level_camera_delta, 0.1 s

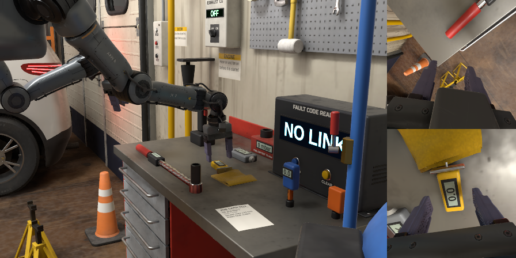R 94 442 1499, 8 100 4, -94 8 -34, 70. L -288 277 1668, 17 93 33, -41 37 -84, 50. Base. Camera 493, 0 22 98, 100 0 0

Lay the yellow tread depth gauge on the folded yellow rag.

R500505499 L500500500 B500500500
